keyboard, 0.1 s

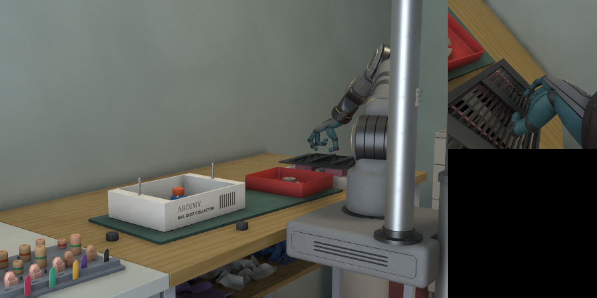R 304 305 1872, 0 100 0, -77 0 63, 25, tips 13 13 91, 13 65 92, 5 37 62. Base. Camera 385, 0 15 99, 100 1 0

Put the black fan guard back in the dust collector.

> a1 f4 q1 x6
